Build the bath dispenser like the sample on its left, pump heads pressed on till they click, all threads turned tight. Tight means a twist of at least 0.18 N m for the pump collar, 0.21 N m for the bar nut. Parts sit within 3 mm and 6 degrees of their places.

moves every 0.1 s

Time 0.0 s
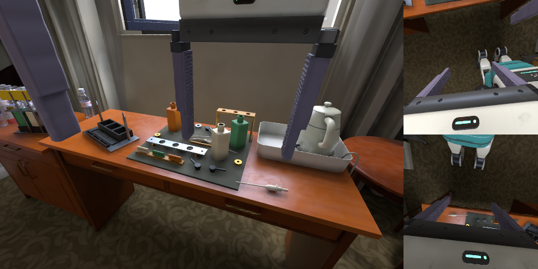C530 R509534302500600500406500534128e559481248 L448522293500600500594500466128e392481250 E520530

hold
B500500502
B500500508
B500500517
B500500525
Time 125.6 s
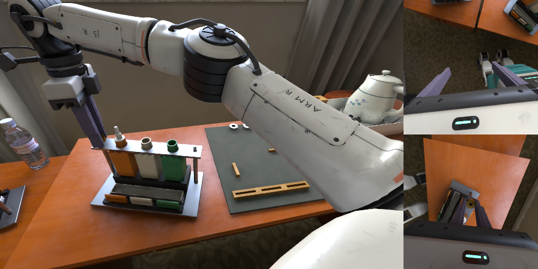C538 R432572337501600500489500599026e502518314 L406519229500600500583500556128e411480160 E466537

R501500500500557499500
R501500500500557499500
R501500500501558499500
R501500500501558499500
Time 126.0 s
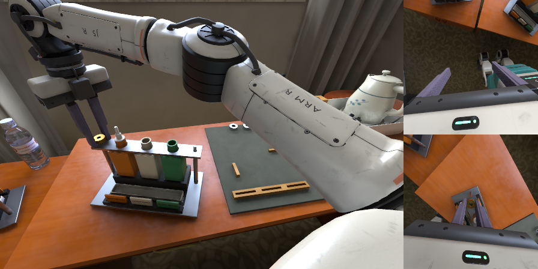C538 R432572337501600499569500573026e502518314 L406519229500600500583500556128e411480159 E466537

R501500500501557499500
R502500500501557499500
R502500500501557499500e501494499
R502500500501557499500
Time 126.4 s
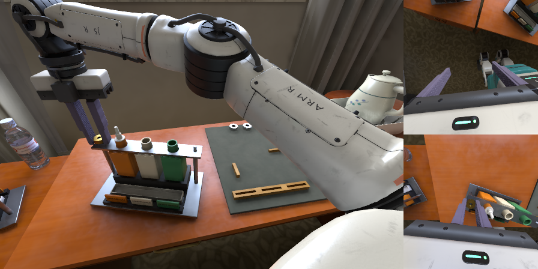C538 R432572337500600499600500506026e502516314 L406519229500600500583500556128e411480159 E466537

R502500500501558499500
R502500500500558499500
R502500500500557499500
R502500500500557499500
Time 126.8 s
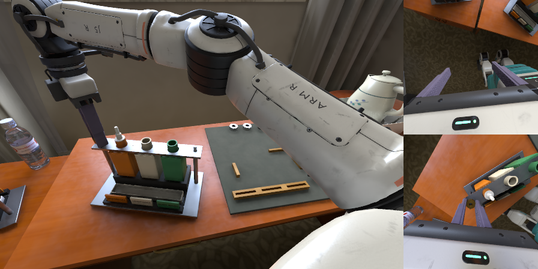C538 R432573337499600499561500421026e503515314 L406519229500600500583500556128e411480159 E466537

R502500500500557499500
R502500500500553499510
R502500500500534499509
hold
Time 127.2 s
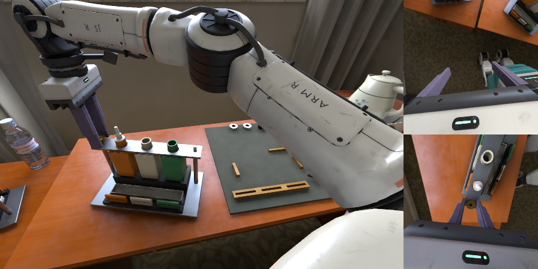C538 R432573337500600500504500400036e503514314 L406519229500600500583500556128e411480159 E466537

hold
R500500499500496499500
R500500499500475499500
R499500500499453500500
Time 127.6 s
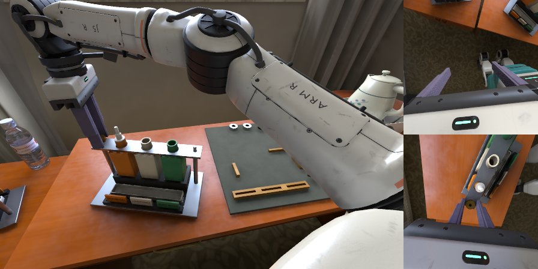C538 R432572337501600500529499404035e503514313 L406519229500600500583500556128e411480160 E466537

R500500500499443500500
R500501500500441500500
R500500500500441500500
R500500500500442500500
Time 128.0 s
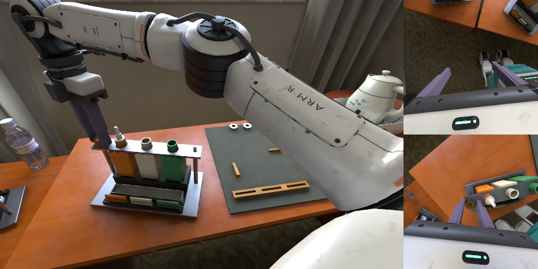C538 R432572336501600500592499461035e502516314 L406519229500600500583500556128e411480159 E466537

R500500500499442500500
R500500501499441500500
R500500500499441501500
R500500500500441501500
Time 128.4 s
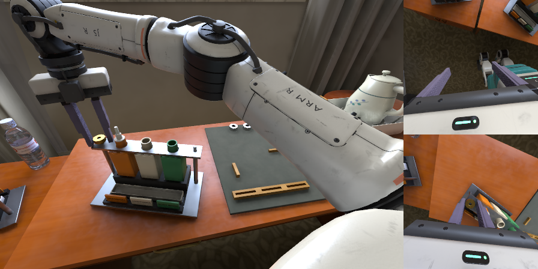C538 R432573337501600499588499547035e502517314 L406519229500600500583500556128e411480159 E466537

R500500500500441500500
R500500500500441500500
R499500500499441500500
R500500501499441500500
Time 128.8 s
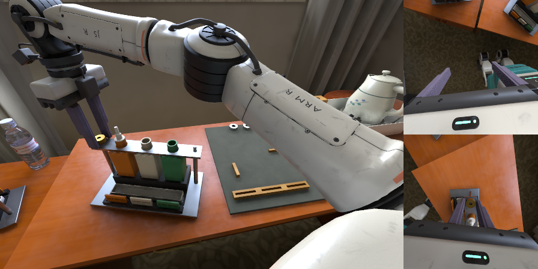C538 R432573337501600500519500598035e502518314 L406519229500600500583500556128e411480159 E466537

R500500500500441500500
R500500500500441500500
R500500500499442500500
R500500499499442500500
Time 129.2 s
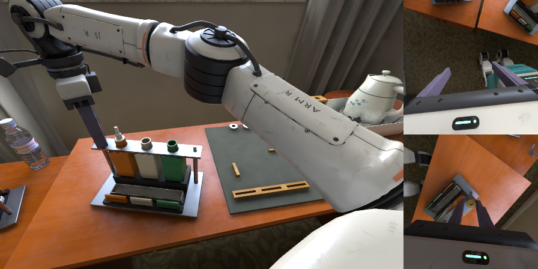C538 R432573337501600500437501577035e502519315 L406519229500600500583500556128e411480159 E466537

R500500499499441500500
R500500500499441500500
R500500500499441500500
R500500500500441500500
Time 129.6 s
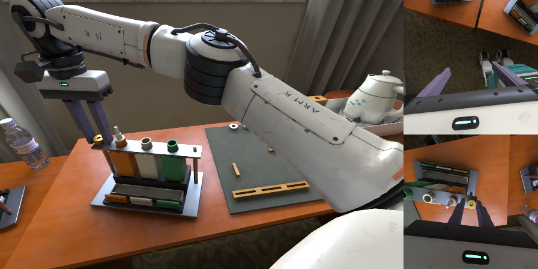C538 R432572337501600500400501500035e502520315 L406519229500600500583500556128e411480159 E466537

R500500500500441500500
R500500500499441500500
R500500500499441500500
R500500500500445500483
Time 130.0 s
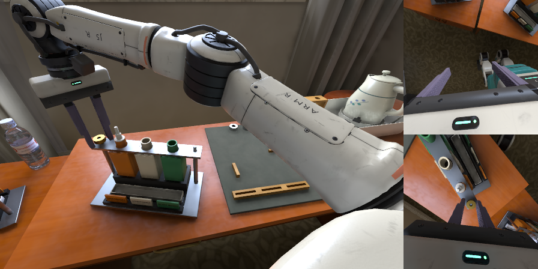C538 R432572337501600500429500430035e502520315 L406519229500600500583500556128e411480159 E466537

R500500500500466500500
R500500500500488500500
hold
hold
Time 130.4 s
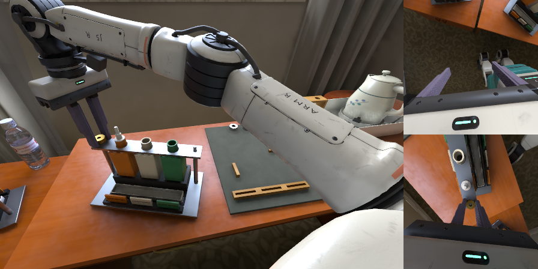C538 R432572336501600500454500411026e502521315 L406519229500600500583500556128e411480159 E466537

hold
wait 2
R500500501500525500500
R500500501501550500500
R500500501501558500500
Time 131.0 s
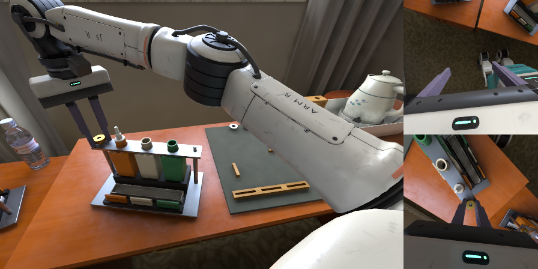C538 R432573336500600500419500442026e502520315 L406519229500600500583500556128e411480160 E466537

R500500501501559500500e500495499
R501500501501560499500
R501500502501560499500
R502500502501560499500
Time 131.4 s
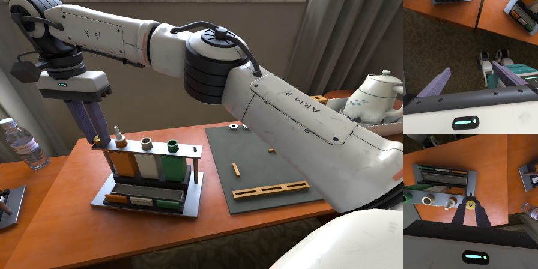C538 R432573336500600499401500515026e502519315 L406519229500600500583500556128e411480160 E466537

R502500502501560499500
R502500501501560499500
R503500501501560499500
R503500501501559499500
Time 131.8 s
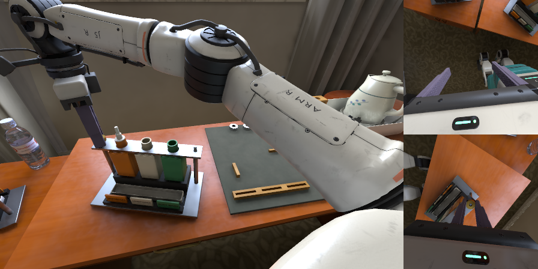C538 R432573336500600500450500586026e502519315 L406519229500600500583500556128e411480159 E466537

R503500501500559499500
R503500500500560499500
R503500500500560499500
R503500500500560499500
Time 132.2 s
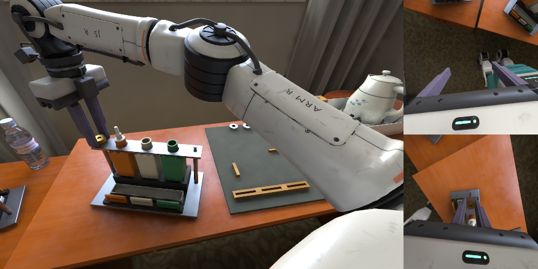C538 R431573337500600500545500589026e502518314 L406519229500600500583500556128e411480159 E466537

R503500499500559499500
R503500499500559499500
R503500499500560499500
R503500498500560499500e500494498
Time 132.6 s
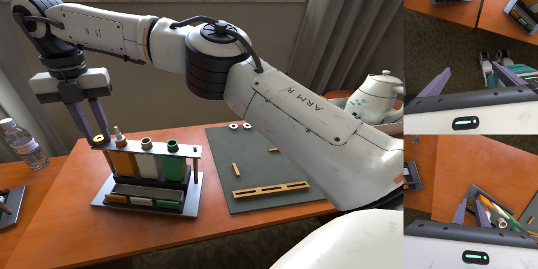C538 R432573337500600500598500521026e503517314 L406519229500600500583500556128e411480159 E466537

R502500498500559499500
R502500498500559499500
R502500498500559499500
R501500498500559499500
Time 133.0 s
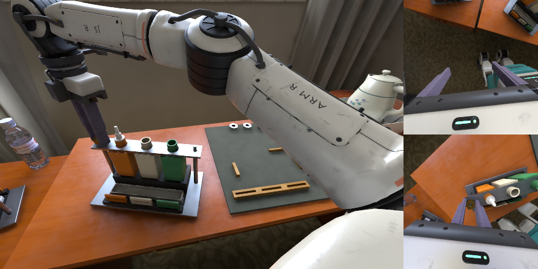C538 R432572337500600500578500438026e503515314 L406519229500600500583500556128e411480160 E466537

R501500498500557499500
R501500499500543499500
R500500499500528499500
R500500499500521499500
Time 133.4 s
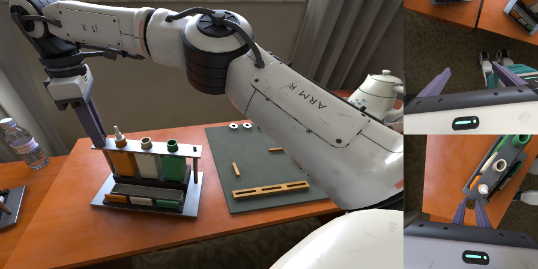C538 R432572337501600500535500406026e502514313 L406519229500600500583500556128e411480160 E466537

R500500499500519500500
R500500499500519500500
R500500499500518500510
R500500500500511500509
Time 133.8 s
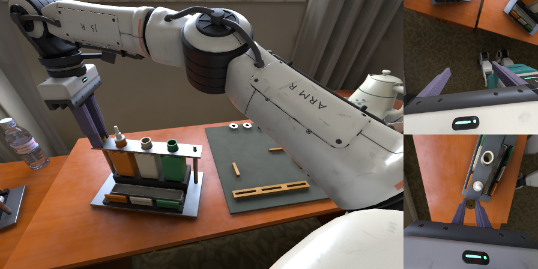C538 R432572337501600500504500400026e502514313 L406519229500600500583500556128e411480160 E466537

hold
hold
R500500500
hold
R500500500500496500500
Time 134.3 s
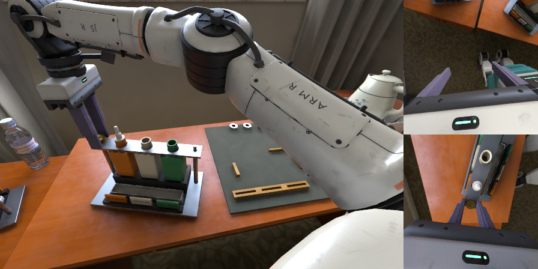C538 R432572337501600500503500400035e502514313 L406519229500600500583500556128e411480160 E466537

R500500500500476500500
R500500500499454500500
R500500500499443500500
R500500500500441500500
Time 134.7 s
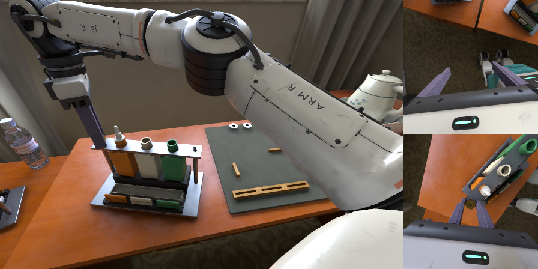C538 R432572337501600500557499418035e502515313 L406519229500600500583500556128e411480160 E466537

R500500500500441500500
R500500501499441500500
R500500500499441500500
R500500500500441500500
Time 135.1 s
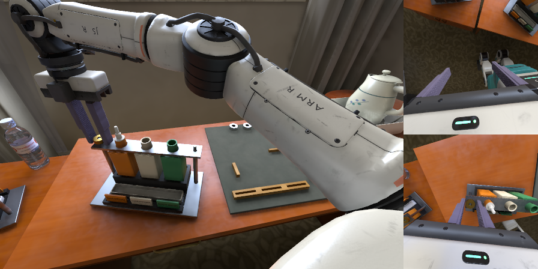C538 R432572337501600500600499493035e502516314 L406519229500600500583500556128e411480160 E466537

R500500500500441500500
R500500500499442500500
R500500500499442500500
R500500500499441500500
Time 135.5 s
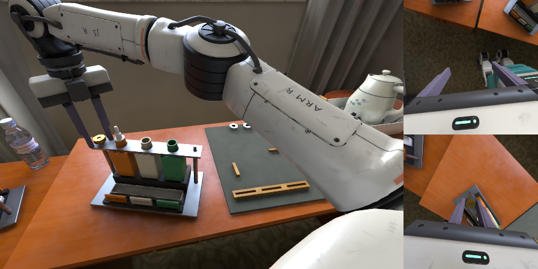C538 R432572336501600500569499572035e502517314 L406519229500600500583500556128e411480160 E466537

R500500500499441500500
R500500500499441501500
R500500500500441501500
R500500500500441500500
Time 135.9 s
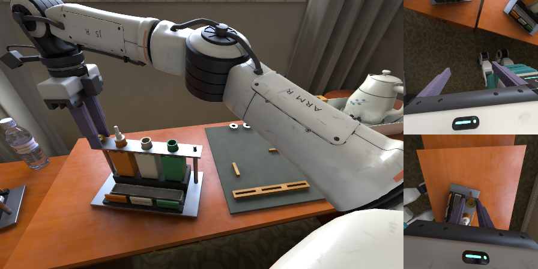C538 R432572337501600500487500599035e503518315 L406519229500600500583500556128e411480160 E466537

R500500500500441500500
R500500500499441500500
R500500500499441500500
R500500499500442500500
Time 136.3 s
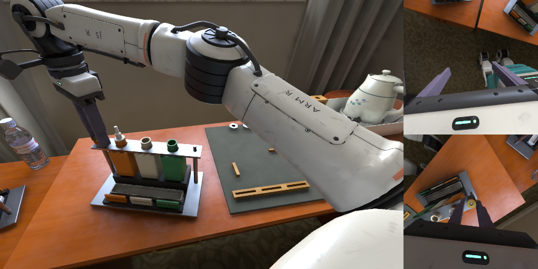C538 R432572337501600500415501553035e502519315 L406519229500600500583500556128e411480160 E466537

R500500500500442500500
R500500500499441500500
R500500500499441500500
R500501500500441500500
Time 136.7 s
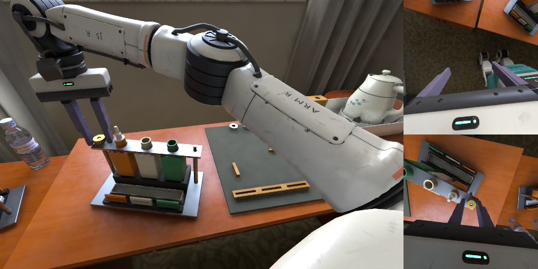C538 R432572336501600499405500468035e502520315 L406519229500600500583500556128e411480160 E466537

R500501500500441500500
R500500500500445500483
R500499500500466500500
R500500500500488500500
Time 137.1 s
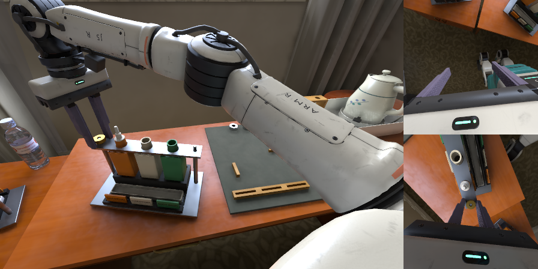C538 R432572337501600500451500413035e502520315 L406519229500600500583500556128e411480160 E466537

hold
hold
hold
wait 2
R500500501501525500500
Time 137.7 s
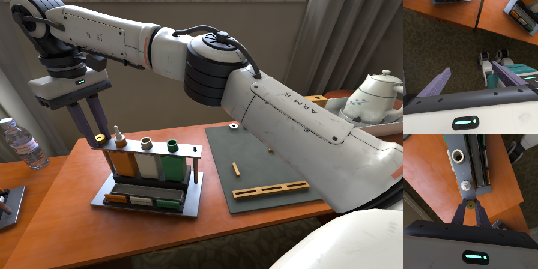C538 R432572336501600500453500412026e502521315 L406519229500600500583500556128e411480160 E466537

R500500501501549500500
R500500501501558499500e500495497
R501500501500559499500
R501500501501559500500
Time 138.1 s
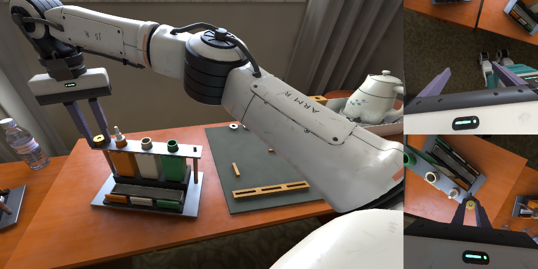C538 R432573336501600499404500472026e502520315 L406519229500600500583500556128e411480160 E466537

R501500501501559500500
R502500501501559499500
R502500501500559499500
R502500501500559499500
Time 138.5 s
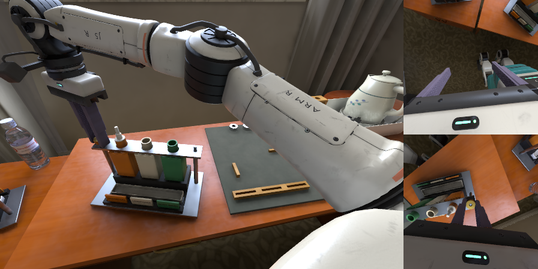C538 R432573336500600500417500557026e502519315 L406519229500600500583500556128e411480160 E466537

R502500501500560499500
R503500501501560499500
R503500501501559499500
R503500500500559499500
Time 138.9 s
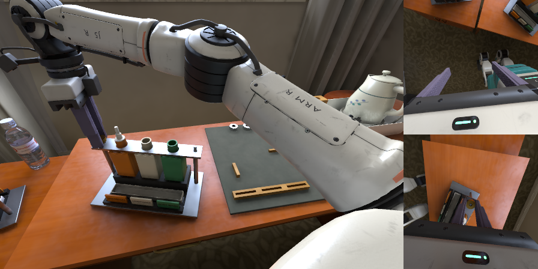C538 R432573337500600500492500600026e502518315 L406519229500600500583500556128e411480159 E466537

R503500500500559499500
R503500500500559499500
R503500499500559499500
R503500499500559499500
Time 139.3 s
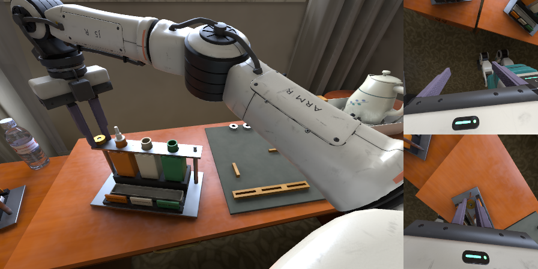C538 R432573337500600500572500569026e502518314 L406519229500600500583500556128e411480159 E466537

R503500499500559499500
R503500499500559499500
R502500499500559499500
R502500498500559499500
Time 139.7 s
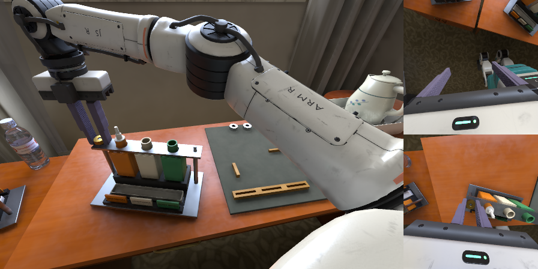C538 R432573337500600500599500488026e503517314 L406519229500600500583500556128e411480159 E466537

R502500498500559499500e499494497
R501500499500559499500
R501500499500559499500
R501500499500559499500
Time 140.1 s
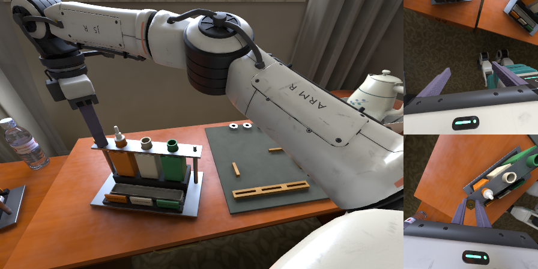C538 R432573337500600500562500422026e503515314 L406519229500600500583500556128e411480160 E466537

R501500499500555499510
R501500499500534499509
R500500500500512500500
R500500500500502500500
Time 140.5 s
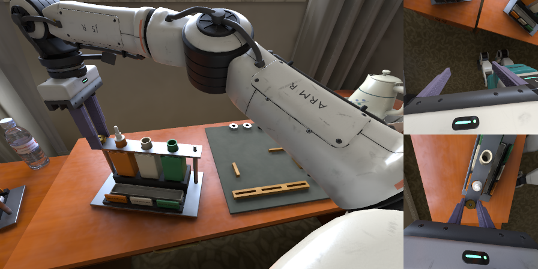C538 R432573337501600500504500400036e503514313 L406519229500600500583500556128e411480160 E466537

R500500500500496500500
R500500500500476500500
R500500500499455500500
R500500500499446500500
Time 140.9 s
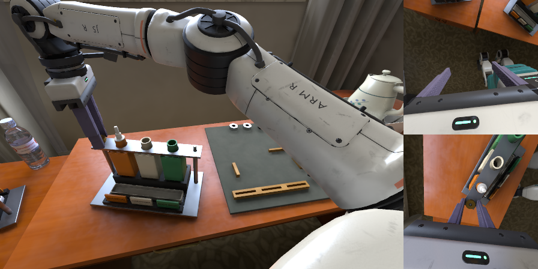C538 R432573337500600500527500404036e503515313 L406519229500600500583500556128e411480160 E466537

R500500500500444500500
R500500500500444500500
R500500500500444500500
R500500500500444500500
